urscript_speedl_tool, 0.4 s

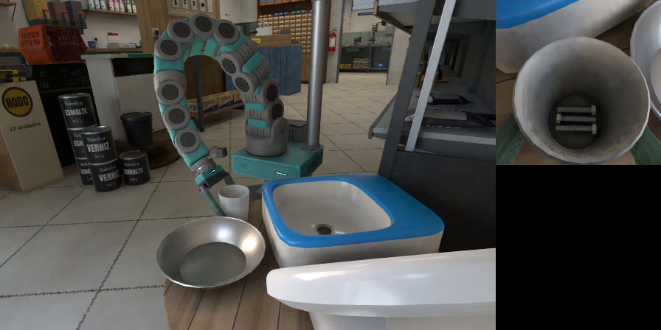R -47 409 673, 55 75 -38, -56 0 -83, 80. Camera 775, -1 37 93, 100 3 0

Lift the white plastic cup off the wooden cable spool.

speedl(in_tool([0.001, -0.003, 0.000, 0.00, 0.00, 0.00]), a=5)
rq_move(25)
